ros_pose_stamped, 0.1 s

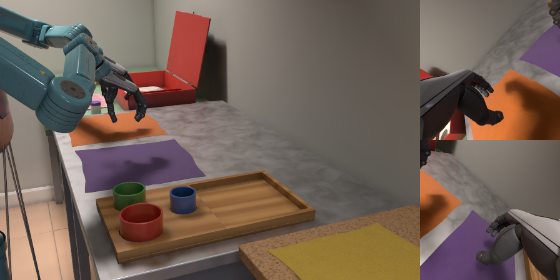R 453 -80 113, 0 0 -100, 100 -7 0, 49, tips 15 15 125, 21 78 126, 4 79 125. L 470 163 112, 1 0 -100, -100 7 -1, 47, tips 15 -16 124, 21 -78 125, 4 -78 125. Base. Camera 234 -1356 498, 33 88 -34, 94 -35 0
right_pose: {position: {x: 0.4535, y: -0.0797, z: 0.1133}, orientation: {x: 0.731, y: 0.682, z: 0.002, w: 0.001}}
right_gripper: {position: 0.0485}
right_thumb: {thumb_x: 0.0153, thumb_y: 0.0149, thumb_z: 0.1246}
right_index: {index_x: 0.0211, index_y: 0.0782, index_z: 0.1256}
right_middle: {middle_x: 0.0045, middle_y: 0.0787, middle_z: 0.1251}
left_pose: {position: {x: 0.4705, y: 0.1625, z: 0.1125}, orientation: {x: -0.681, y: 0.733, z: -0.003, w: 0.003}}
left_gripper: {position: 0.0473}
left_thumb: {thumb_x: 0.0147, thumb_y: -0.0157, thumb_z: 0.1241}
left_index: {index_x: 0.0212, index_y: -0.0780, index_z: 0.1250}
left_middle: {middle_x: 0.0044, middle_y: -0.0780, middle_z: 0.1250}
base: {forward: 0.0000, left: 0.0000, turn_left: 0.000}

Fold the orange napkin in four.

right_pose: {position: {x: 0.4532, y: -0.0806, z: 0.1133}, orientation: {x: 0.731, y: 0.682, z: 0.003, w: 0.001}}
right_gripper: {position: 0.0483}
right_thumb: {thumb_x: 0.0154, thumb_y: 0.0148, thumb_z: 0.1246}
right_index: {index_x: 0.0211, index_y: 0.0777, index_z: 0.1257}
right_middle: {middle_x: 0.0045, middle_y: 0.0783, middle_z: 0.1253}
left_pose: {position: {x: 0.4700, y: 0.1617, z: 0.1127}, orientation: {x: -0.681, y: 0.733, z: -0.002, w: 0.003}}
left_gripper: {position: 0.0478}
left_thumb: {thumb_x: 0.0147, thumb_y: -0.0153, thumb_z: 0.1241}
left_index: {index_x: 0.0211, index_y: -0.0782, index_z: 0.1250}
left_middle: {middle_x: 0.0044, middle_y: -0.0774, middle_z: 0.1247}
base: {forward: 0.0011, left: 0.0491, turn_left: 0.068}
